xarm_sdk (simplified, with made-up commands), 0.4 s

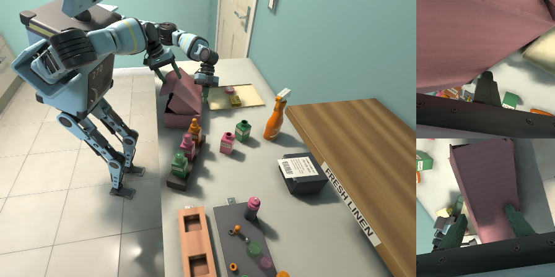R 492 -84 196, 42 4 -91, -90 -10 -42, 68. L 642 -62 83, 3 -64 -77, 87 40 -30, 0. Base. Camera 782 -944 735, -9 69 -72, 98 17 4
right.set_servo_cartesian([492.4, -84.5, 195.6, -155.1, -0.2, -83.7])
right.set_gripper_position(526)
left.set_servo_cartesian([642.2, -62.4, 82.7, -158.9, 34.2, 127.1])
left.set_gripper_position(0)
base.move(0.0, 0.0, 0.0)

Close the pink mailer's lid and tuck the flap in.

right.set_servo_cartesian([509.6, -82.6, 145.4, -155.0, -0.2, -83.7])
right.set_gripper_position(524)
left.set_servo_cartesian([642.1, -62.7, 82.5, -158.8, 34.1, 127.1])
base.move(0.1, 0.1, 0.0)
